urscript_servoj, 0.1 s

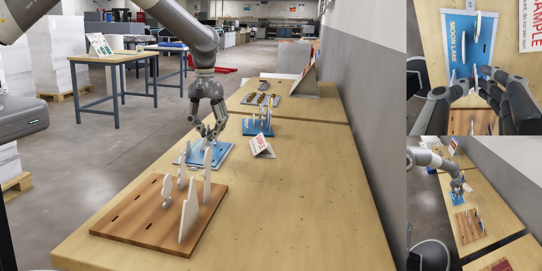R joints -36 43 8 84 -26 60 29, 548 416 96, 6 0 -100, 100 6 6, 1, tips 0 -10 174, 30 21 178, 0 14 175, -30 21 178. Torso joints 750. Camera 901 -547 439, -34 88 -33, 93 36 2
servoj([-0.6325, 0.7418, 0.1370, 1.4733, -0.4557, 1.0433, 0.5046])
rq_move(254)
set_thumb([0.000, -0.010, 0.174])
set_index([0.030, 0.021, 0.178])
set_middle([0.000, 0.014, 0.175])
set_ring([-0.030, 0.021, 0.178])
set_torso([0.750])

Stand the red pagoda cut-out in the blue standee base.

servoj([-0.6334, 0.7503, 0.1362, 1.4719, -0.4553, 1.0392, 0.5063])
rq_move(255)
set_thumb([0.000, -0.006, 0.173])
set_middle([0.000, 0.007, 0.172])
